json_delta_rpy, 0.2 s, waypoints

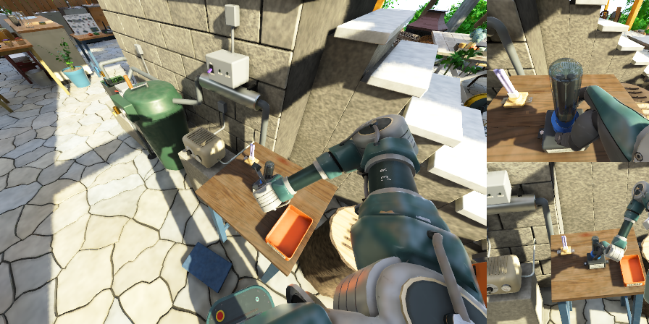R 483 -261 81, 55 10 -83, 18 -98 0, 49, tips 16 13 124, 24 76 125, 6 78 125, -10 43 55, -22 42 51. Base. Camera 129 -30 688, 62 -21 -75, -32 -95 0

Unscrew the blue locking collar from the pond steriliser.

{"arm": {"position": {"x": -2.5, "y": -1.2, "z": -0.1}, "rotation": {"roll": 0.1, "pitch": 0.2, "yaw": -0.7}, "thumb": {"thumb_x": 0.0, "thumb_y": -1.0, "thumb_z": 0.0}, "index": {"index_x": 0.0, "index_y": 1.0, "index_z": 0.0}, "middle": {"middle_x": 0.0, "middle_y": 1.0, "middle_z": 0.0}, "ring": {"ring_x": -0.1, "ring_y": 0.3, "ring_z": -0.3}, "little": {"little_x": 0.4, "little_y": 0.0, "little_z": 0.1}}, "base": {"forward": 0.0, "left": 0.3, "turn_left": 0.0}}
